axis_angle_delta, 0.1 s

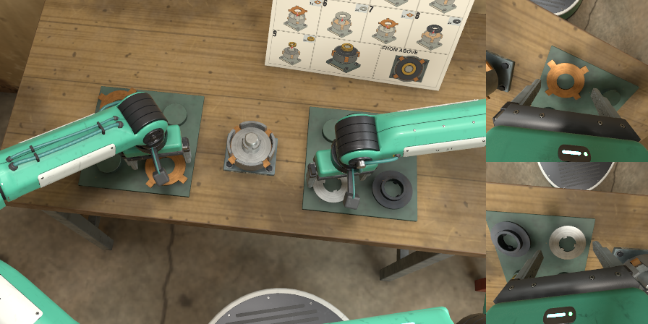R 437 -144 58, 0 0 -100, 0 100 0, 102. L 529 218 58, 0 0 -100, 1 100 0, 103. Camera 144 94 1049, 34 -5 -94, -14 -99 0

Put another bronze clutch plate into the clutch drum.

right rotation: 0.98 0.04 0.17 0.1
left position: 0.1 -0.2 0.0
